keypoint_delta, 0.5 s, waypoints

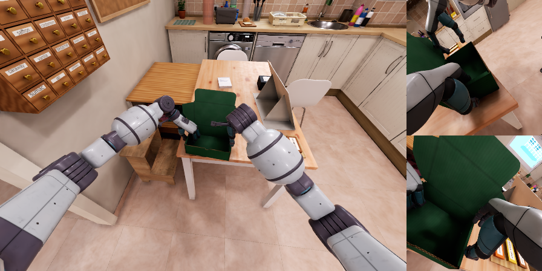R 151 574 513, 7 100 -1, 20 0 98, 70, tips 21 13 154, 30 103 155, 6 103 155. L -79 664 561, 1 100 0, -99 1 16, 4, tips 22 -48 151, 30 -72 153, 6 -74 153. Base. Head 4 48. Camera 1425, 0 74 67, 100 0 0

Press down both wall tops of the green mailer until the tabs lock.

R500516500500500495502500504t500500500m500500500 L499509500502500499493500501t502483493i500511497m500507497 B500500500 E500500
